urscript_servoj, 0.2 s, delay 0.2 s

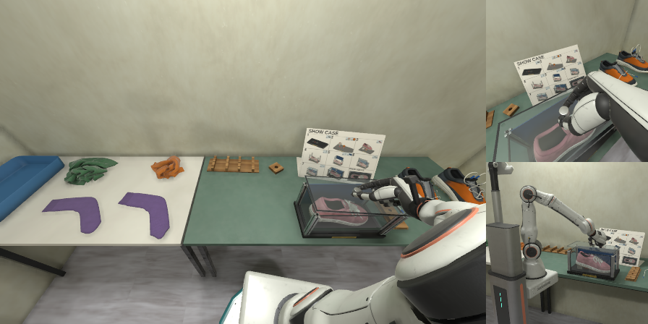R joints 54 -6 132 57 52 -63, 487 -227 237, 41 53 -74, 77 -64 -3, 9, tips 22 46 176, 23 88 178, 9 64 89, -15 61 79, -31 59 72. Torso joints 491. Base. Camera 23 169 763, 72 12 -68, 16 -99 0
servoj([0.9457, -0.0995, 2.3113, 0.9932, 0.9074, -1.0981])
rq_move(239)
set_thumb([0.022, 0.046, 0.176])
set_index([0.023, 0.088, 0.178])
set_middle([0.009, 0.064, 0.089])
set_ring([-0.015, 0.061, 0.079])
set_little([-0.031, 0.059, 0.072])
set_torso([0.491])
set_base([0.000, 0.000, 0.0000])

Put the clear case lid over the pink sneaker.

servoj([0.9511, -0.0894, 2.3120, 1.0052, 0.9222, -1.1412])
rq_move(255)
set_thumb([0.025, 0.067, 0.170])
set_index([0.026, 0.067, 0.171])
set_middle([0.009, 0.063, 0.089])
set_little([-0.030, 0.059, 0.073])
